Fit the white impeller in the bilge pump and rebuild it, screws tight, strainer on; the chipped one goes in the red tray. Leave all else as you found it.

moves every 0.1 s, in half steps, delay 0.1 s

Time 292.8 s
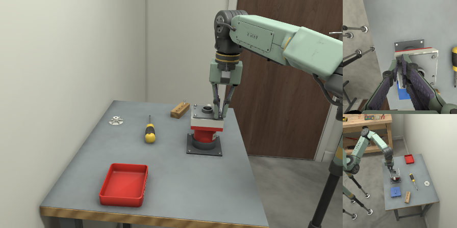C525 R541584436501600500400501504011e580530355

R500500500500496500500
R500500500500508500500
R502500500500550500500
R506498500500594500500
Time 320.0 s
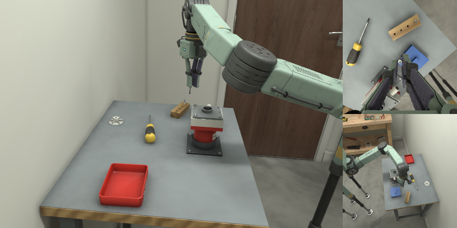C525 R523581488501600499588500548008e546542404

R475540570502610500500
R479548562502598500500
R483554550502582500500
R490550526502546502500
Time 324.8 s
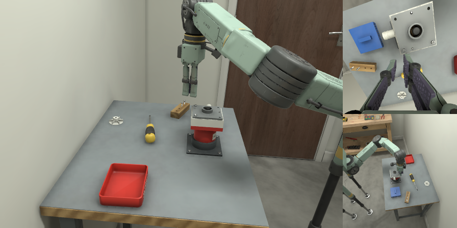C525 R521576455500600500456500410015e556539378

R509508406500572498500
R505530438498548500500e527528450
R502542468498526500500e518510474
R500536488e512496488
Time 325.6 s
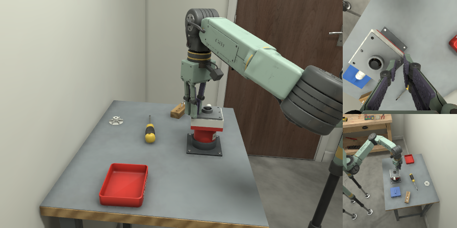C525 R522584437500600500420500440015e566543361

R500500500500500500485
hold
hold
hold
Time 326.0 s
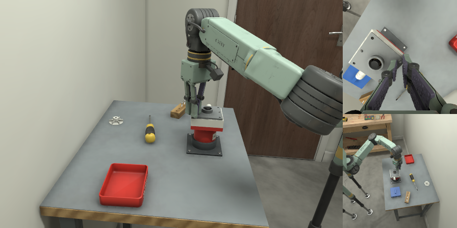C525 R522584437500600500420500440009e566543361

hold
hold
hold
hold
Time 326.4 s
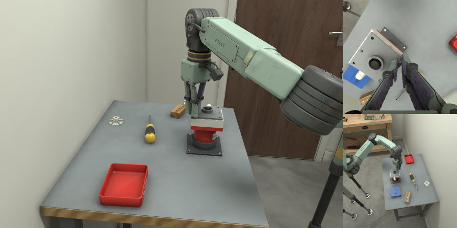C525 R522584437500600500420500440008e566543361

hold
hold
hold
hold
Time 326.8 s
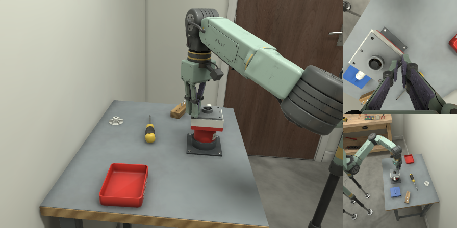C525 R522584437500600500420500440008e566543361

hold
hold
R498500498500450500500
R498500496500400500500
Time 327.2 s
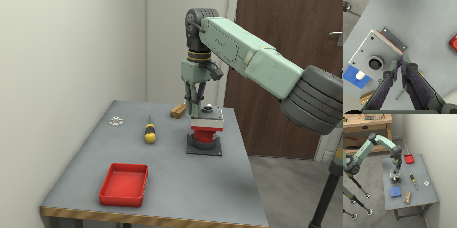C525 R522584437500600500428500430008e567542361

R498500496500380500500
R498500496500380500500e520456500
R500500494500378500500
R502500494500380500500e510484498
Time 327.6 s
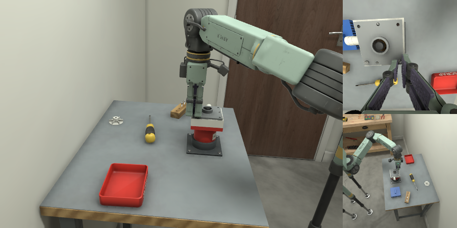C525 R522584436500600500510500400008e571534361

R502500496498382500500e502504496
R504500496500380500500e502504498
R504500498500378502500e504500496
R504500498500380502500e504498496
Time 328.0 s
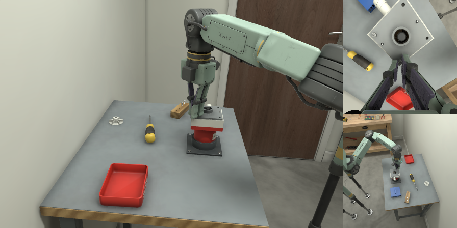C525 R522584435500600500583500445007e572534360

R506500500500382500500e502498498
R506500500500378500500e502498500
R506500502500380500500e500504498
R504500504500380502500e500500500
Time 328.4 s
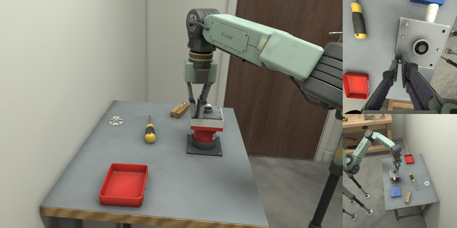C525 R524584434500600499598500519007e572533360

R504500504500382502500e496506500
R502500506500378502500e502496500
R502500506502378500500e498500502
R500500506500378502500e500498502
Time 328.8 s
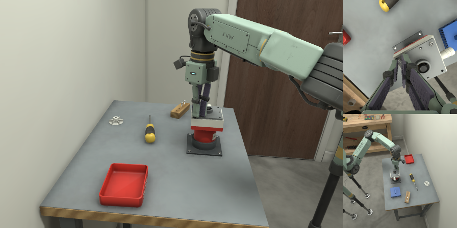C525 R525584435500600499537500593007e572533360

R500500506500382502500e496502504
R498500506500380502500e494506502
R496500506500380502500e496500504
R496500504500378502500e496504502
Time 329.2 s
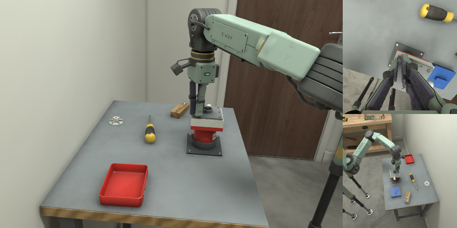C525 R525584436500600499462501593007e571534360

R494500504500380502500e500496504
R494500504500378502500e496500504
R494500502500382502500e500492504
R494500500500390502510
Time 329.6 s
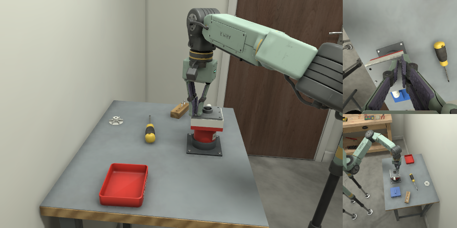C525 R523584437500600500402500519007e571533361

R496500500500428500508
R498500500500472500500
R500502500
R502500500500508502500
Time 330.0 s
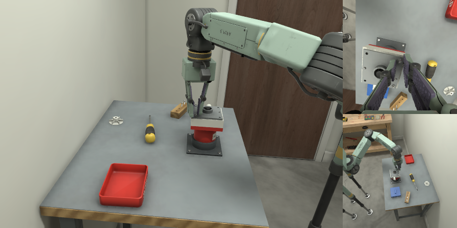C525 R523584437500600500401500486015e572530362

R504500502500550500500
R504502502500594500500e482542494
R506502498500616498500
R506502496500620498500
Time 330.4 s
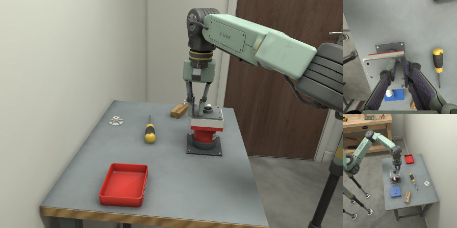C525 R524584437500600500409500542015e569537361

R504500496500620500500
R504500496500620500500e494524494
R502500494500618500500e500510496
R502500492500620498500e504498496
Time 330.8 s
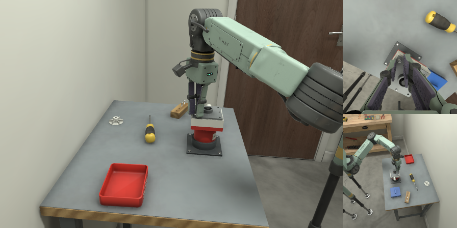C525 R525584436500600500465500594015e568542360

R500500494500618498500e502502496
R498500494500620500500e504496498
R498502494500620500500e502500498
R496500494500620500500e502496500
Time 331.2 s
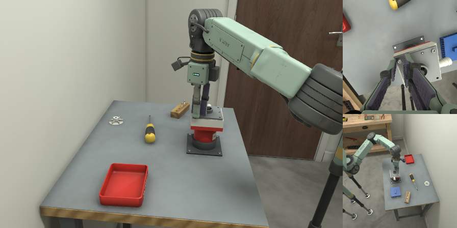C525 R524584435500600500551500586015e569542359

R496500496500618500500e500500500
R494500498500620500500e500496502
R494500500500620500500e498500502
R494500500500618500500e494506504
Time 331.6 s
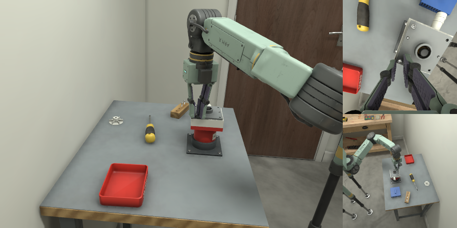C525 R523584434500600500599500516015e569542359

R494500502500620498500e496502504
R494500502500618498500e496498506
R494500504500620500500e498494506
R496500506500622500500
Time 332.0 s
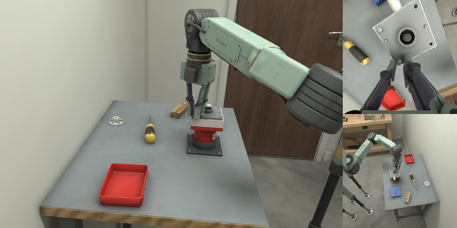C525 R522584435500600500575499433015e568542359

R498500506500620500500e498496504
R498500506500618500500
R500498506500618500500e498496504
R500500506500618498500e498498504
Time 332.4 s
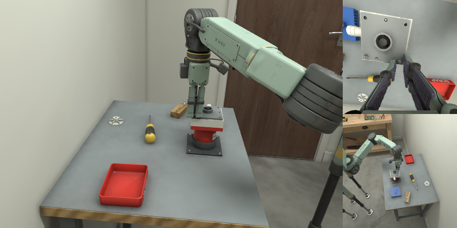C525 R522584436500600500495500400015e567542360

R502500506500618500500
R504502506500612500492
R502502502500572500500
R500500500500524500500
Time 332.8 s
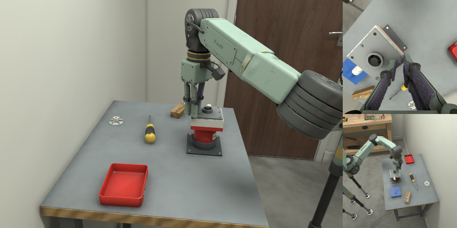C525 R522584437500600500423500436013e565546361

hold
R500500500
hold
R500500500500500500497
hold
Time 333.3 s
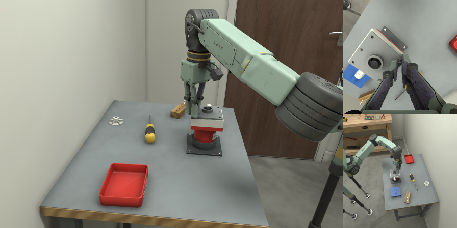C525 R522584437500600500421500439008e565547361

hold
hold
hold
R498500498500450500500
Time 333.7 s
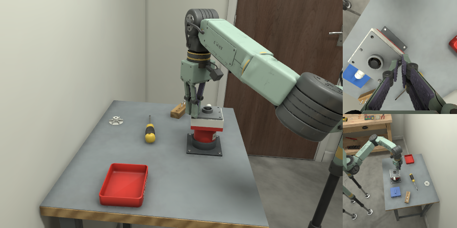C525 R522584437500600500421500439008e565547361

R496500496500402500500
R496500494500380500500e518460496
R498500494500382500500
R500500494500382500500
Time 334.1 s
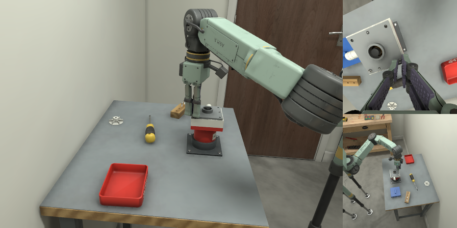C525 R522584436500600500467500406008e567542361

R502500494500382500500
R504498494498380500500e514476498
R504498494498380500500e512482498
R506498496500380502500e506496496
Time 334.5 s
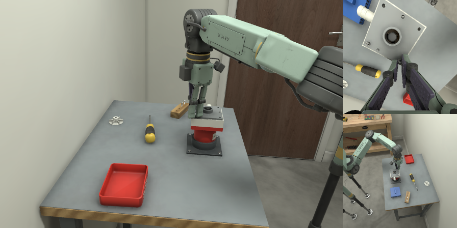C525 R522584435500600500552500414008e571535360

R506498498500380502500e506496496
R506498498500378500500e500506496
R506498500500378500500
R506498502500378500500e502500498
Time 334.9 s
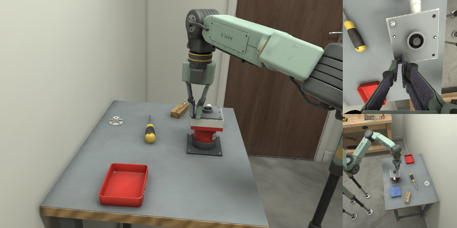C525 R523584434500600500600500498008e573533359

R506498504500380500500e498504500
R506498506500382502500e498504500
R504498506500382502500e496506500
R502498506500380500500e498498502
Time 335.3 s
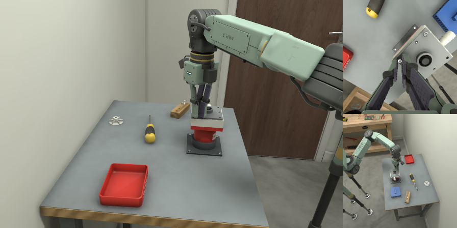C525 R525584435500600499565501576008e572534359

R502498508500380500500e496502502
R500498508500380502500e500494504
R498498508500380502500e496500504
R496498506500378502500e498496506
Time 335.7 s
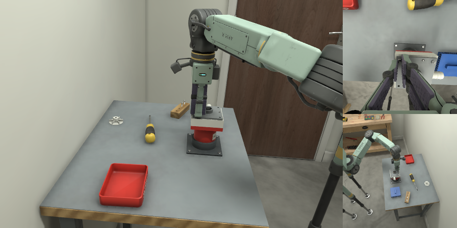C525 R525584436500600499482501598008e572533360

R494498506500378502500e494504504
R494498504500380502500e494504504
R494498504500380502500e496500504
R492498502500380502500
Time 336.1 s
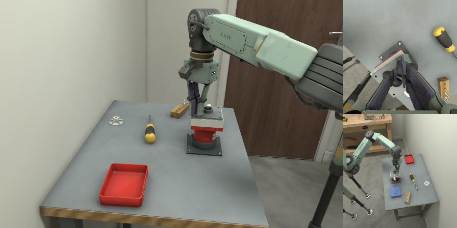C525 R524584437500600499418501557008e571534361

R492498500500390502507
R496498500500430502500e510476504
R498500500500472500500
hold
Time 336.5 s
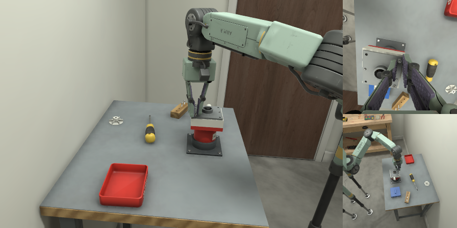C525 R523584438500600500401500485015e572529362

R500500500500508500500
R504500500500550500500
R506500498500594500500
R506500498500614500500
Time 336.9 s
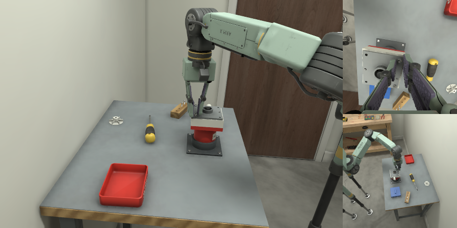C525 R523584437500600500400500500015e572531362

R506500498500620500500e482548492
R506500496500622500500
R504502494500618498500
R502500494500620498500e500510496
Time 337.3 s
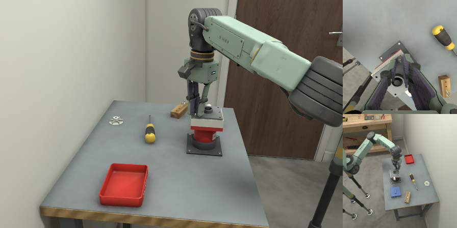C525 R524584437500600500435500576015e568540360

R502500494500622500500e504498498
R500500492500622500500e506494496
R498500494500622500500e502502496
R496500494500620500500e504496498
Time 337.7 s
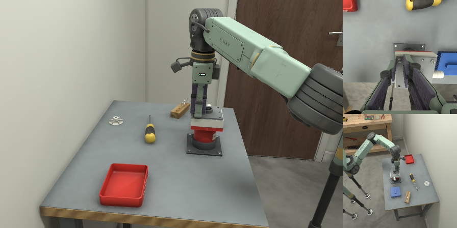C525 R525584435500600500530500595015e569542359

R496500496500618500500e502498500
R496500496500620500500e502498500
R494500498500620500500
R494500498500620500500e498500502
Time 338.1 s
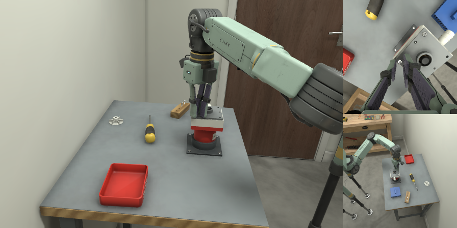C525 R524584434500600500593500538015e569543359

R494500500500620498500e496498504
R494500500498620500500e500490504
R494502502500620500500
R494500504500622500500e498498504
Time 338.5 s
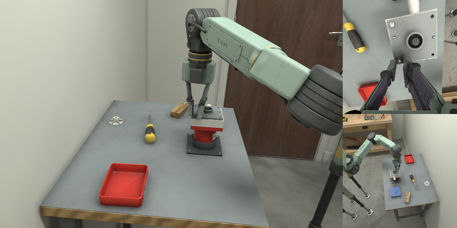C525 R522584434500600499588500452015e568543359

R494500506500622498500e496496506
R498500506500620500500e500488506
R498500506500620500500e496500504
R500498506500620500500e496502504
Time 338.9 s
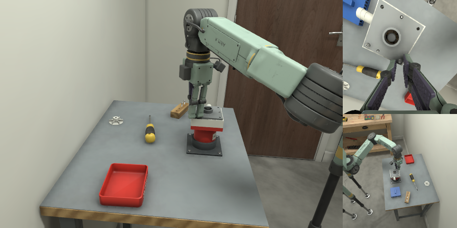C525 R522584435500600500529500404015e568542360

R502500506500620498500e496500504
R504500506500622500500
R504500506500612500493
R502502504500572500500
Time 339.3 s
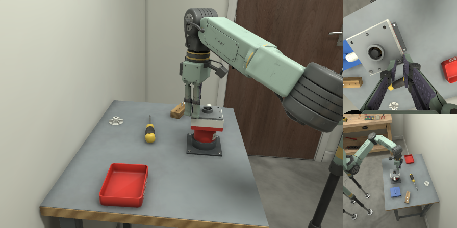C525 R522584437500600500444500417015e566543361

R500502500500526500500
R500500500
R500500500500500500497
hold
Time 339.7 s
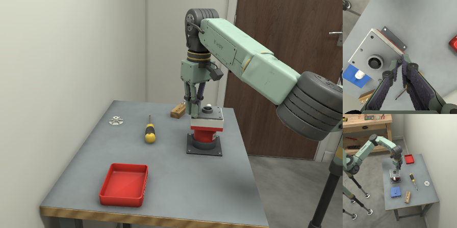C525 R522584437500600500421500439009e565546361

hold
R498500498500450500500
R496500496500400500500e516464498
R496500494500380500500
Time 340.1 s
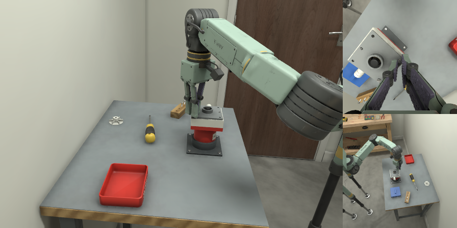C525 R522584437500600500437500422008e566543361

R498500494500380500500
R500500494500380500500
R500500494498380500500
R502500494498382500500e512480498
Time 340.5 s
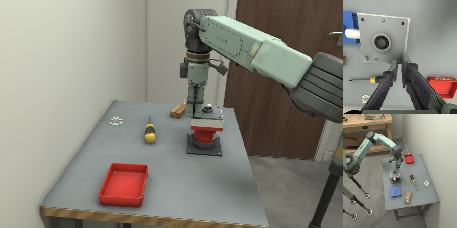C525 R522584435500600500521500402008e571535361

R504500494500378502500e508494494
R504500496500380502500e504502494
R506500498500378500500e504498496
R506500498500378500500e504500496
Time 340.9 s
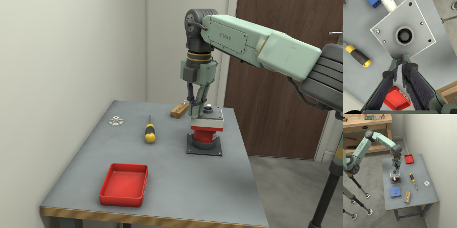C525 R522584434500600499589500454008e572534360

R506500500500378502500e500506496
R506500502500380502500e502500498
R506500504500380500500e502498500
R504500504500380500500e502494502
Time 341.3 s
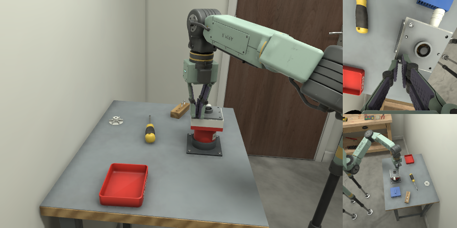C525 R524584434500600499592500540008e572534359

R504500506500378500500e496506500
R502500506500378502500e498500502
R500500506500380502500e496502502
R498500506500378502500e500492504
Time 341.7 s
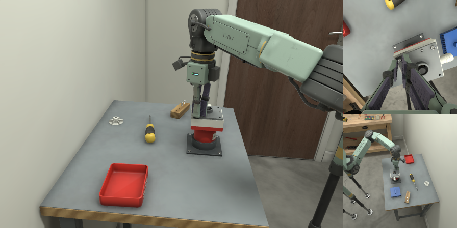C525 R525584435500600499527500596008e572534360

R498500506500378502500e496498506
R496498506500378502500e496502504
R494498506500378502500e496502504
R494498504500378502500e494506504
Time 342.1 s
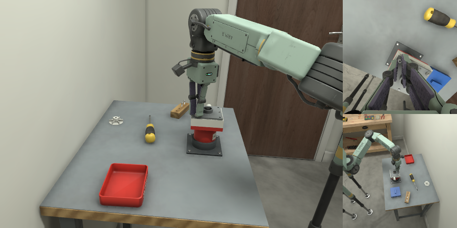C525 R525584437500600500451501587008e571534360

R492498502500382502500e498498504
R492498502500382502500e508474506
R492498500500386502507e510472506
R494498500500426502500e504488504
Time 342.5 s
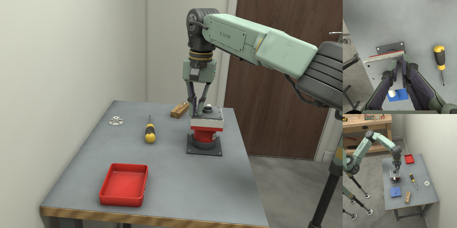C525 R523584437500600500400500506008e572531362

hold
R500500500500496500500
R502500500500508500500
R504502500500550500500
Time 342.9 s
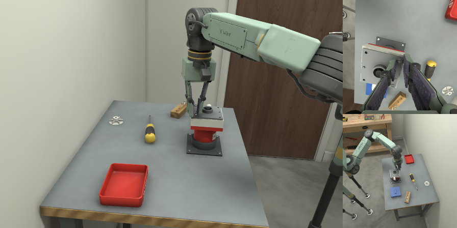C525 R523584437500600500401500485015e572531362

R506502498500594500500
R506502498500616498500
R506500498498618498500
R504500496500620500500e482546496
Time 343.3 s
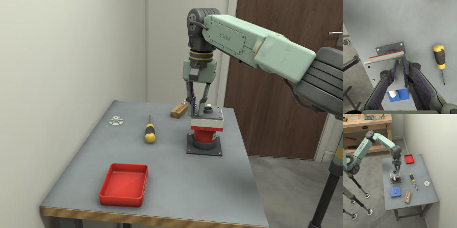C525 R524584437500600500409500541015e570536361

R504500494500620500500e496522494
R502500494500618500500e500508496
R502500494500620500500e506494496
R500500494500620498500
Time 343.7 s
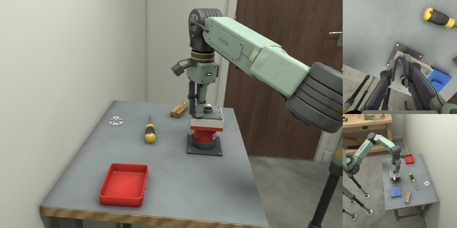C525 R525584436500600500474500597015e568542359

R500500492500620498500e504496498
R498502494500620500500e502500498
R496500496500618500500e506492498
R494500498500620500500
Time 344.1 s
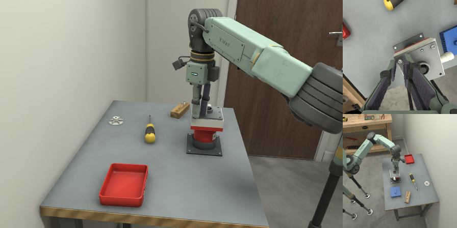C525 R524584435500600500568500573015e569542359

R494500496500620500500e498502502
R494500498500620498500e498500502
R494498500500618500500e500494502
R494500502500620500500e498500502
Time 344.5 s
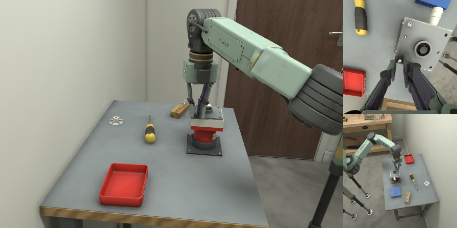C525 R523584434500600500600500494015e569542359

R494500502500620500500e494504504
R494500504500620498500e496500504
R494500506500620500500e496498506
R498500506500620500500e498494506
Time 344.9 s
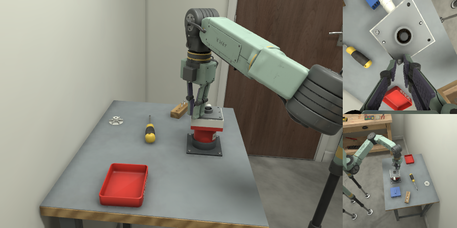C525 R522584435500600500558500419015e568542360

R498500506500620500500
R500500506500618500500e498496504
R500502506500620500500
R504500506500622500500e490516504
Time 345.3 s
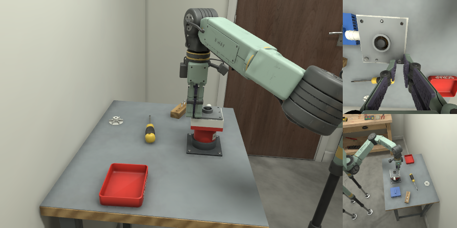C525 R522584436500600500485500401015e567542360

R504502506500612498492
R502502502498570498500
R500500500500526500500
hold
